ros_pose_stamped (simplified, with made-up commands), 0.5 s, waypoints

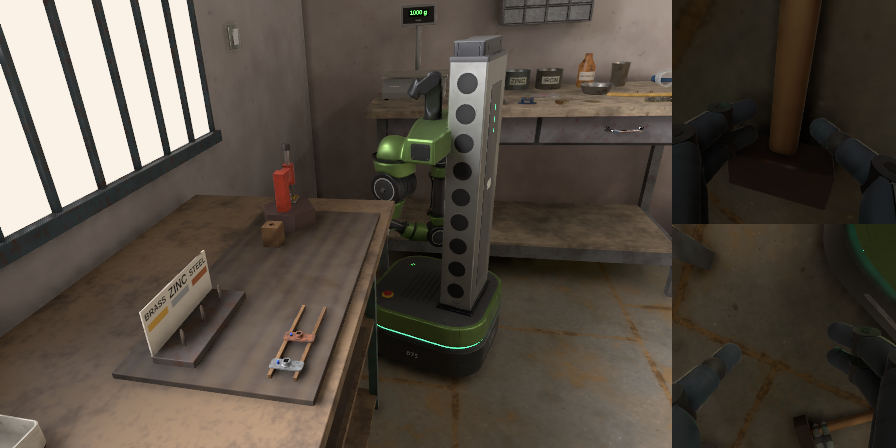R 379 -141 284, -14 -15 -98, -75 66 0, 70, tips 0 -44 146, 12 43 146, -12 43 146. L 548 163 35, -12 -20 -97, 49 84 -24, 42, tips 0 30 145, 12 -29 147, -12 -29 147. Base. Camera -527 1547 1300, 49 -77 -42, -85 -52 -6
right_pose: {position: {x: 0.3791, y: -0.1410, z: 0.2836}, orientation: {x: 0.410, y: -0.906, z: 0.042, w: 0.094}}
right_gripper: {position: 0.0695}
right_thumb: {thumb_x: 0.0000, thumb_y: -0.0440, thumb_z: 0.1456}
right_index: {index_x: 0.0115, index_y: 0.0426, index_z: 0.1464}
right_middle: {middle_x: -0.0115, middle_y: 0.0427, middle_z: 0.1465}
left_pose: {position: {x: 0.5483, y: 0.1628, z: 0.0354}, orientation: {x: -0.258, y: -0.959, z: 0.114, w: 0.031}}
left_gripper: {position: 0.0417}
left_thumb: {thumb_x: 0.0000, thumb_y: 0.0300, thumb_z: 0.1452}
left_index: {index_x: 0.0115, index_y: -0.0290, index_z: 0.1467}
left_middle: {middle_x: -0.0115, middle_y: -0.0288, middle_z: 0.1467}
base: {forward: 0.0000, left: 0.0000, turn_left: 0.000}

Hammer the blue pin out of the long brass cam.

right_pose: {position: {x: 0.3790, y: -0.1409, z: 0.2837}, orientation: {x: 0.410, y: -0.906, z: 0.043, w: 0.094}}
right_gripper: {position: 0.0700}
right_thumb: {thumb_x: 0.0000, thumb_y: -0.0438, thumb_z: 0.1454}
right_index: {index_x: 0.0115, index_y: 0.0429, index_z: 0.1464}
right_middle: {middle_x: -0.0115, middle_y: 0.0431, middle_z: 0.1465}
left_pose: {position: {x: 0.5480, y: 0.1628, z: 0.0243}, orientation: {x: -0.257, y: -0.960, z: 0.109, w: 0.029}}
left_gripper: {position: 0.0372}
left_thumb: {thumb_x: 0.0000, thumb_y: 0.0260, thumb_z: 0.1452}
left_index: {index_x: 0.0115, index_y: -0.0250, index_z: 0.1467}
left_middle: {middle_x: -0.0115, middle_y: -0.0248, middle_z: 0.1467}
base: {forward: -0.0002, left: 0.0001, turn_left: 0.000}
